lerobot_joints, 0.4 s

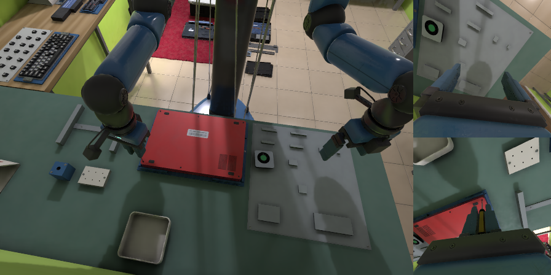R joints -1 18 80 0 -98 -168, 549 -206 101, 0 0 -100, -20 -98 0, 18. L joints 17 11 97 0 -108 0, 479 339 135, 0 0 -100, -30 95 0, 94. Torso joints 787. Base. Camera 794 19 633, -51 -7 -86, -16 99 2
{"right_j1.pos": -1.1, "right_j2.pos": 18.5, "right_j3.pos": 79.8, "right_j4.pos": 0.2, "right_j5.pos": -98.5, "right_j6.pos": -167.5, "right_grip.pos": 19, "left_j1.pos": 17.2, "left_j2.pos": 10.7, "left_j3.pos": 97.0, "left_j4.pos": 0.0, "left_j5.pos": -107.6, "left_j6.pos": 0.2, "left_grip.pos": 100, "t1.pos": 787.0, "forward.pos": 0.0, "left.pos": 0.0, "turn_left.pos": 0.0}

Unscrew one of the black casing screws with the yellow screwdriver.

{"right_j1.pos": -1.1, "right_j2.pos": 18.4, "right_j3.pos": 82.3, "right_j4.pos": 0.2, "right_j5.pos": -100.9, "right_j6.pos": -167.7, "right_grip.pos": 0, "left_j1.pos": 17.2, "left_j2.pos": 10.7, "left_j3.pos": 97.0, "left_j4.pos": 0.0, "left_j5.pos": -107.6, "left_j6.pos": 0.2, "left_grip.pos": 100, "t1.pos": 787.1, "forward.pos": 0.2, "left.pos": -0.1, "turn_left.pos": 0.0}
